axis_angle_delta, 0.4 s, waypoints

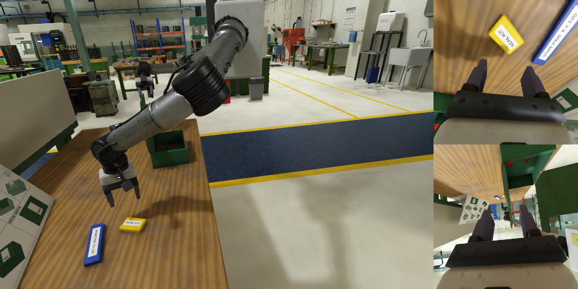R 492 -156 1064, -18 71 -68, -97 -24 1, 50. L 395 523 897, 0 0 -100, 90 45 0, 66. Base. Camera 77 1099 1332, 3 -90 -43, -100 -1 -6

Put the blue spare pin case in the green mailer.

right position: 0.0 0.0 0.0
left position: 6.2 12.1 -1.1; rotation: 0.01 -0.07 -1.00 5.3
base: 0.0 0.0 0.0
